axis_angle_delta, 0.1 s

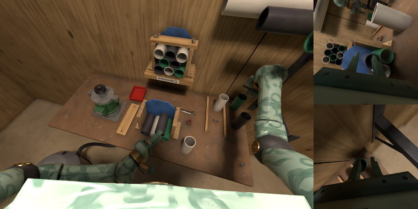R 580 -474 150, 33 -32 -89, -69 -73 0, 28. L 344 4 107, 76 -64 -6, -7 0 -100, 36. Base. Head 3 54. Camera 114 4 663, 59 3 -81, 5 -100 0

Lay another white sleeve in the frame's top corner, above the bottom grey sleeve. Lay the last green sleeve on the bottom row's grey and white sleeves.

right position: 0.0 0.0 0.0
left position: -1.2 -1.3 1.2; rotation: 0.06 1.00 -0.07 10.9
base: 0.0 0.0 0.0
head: 0.2 0.1
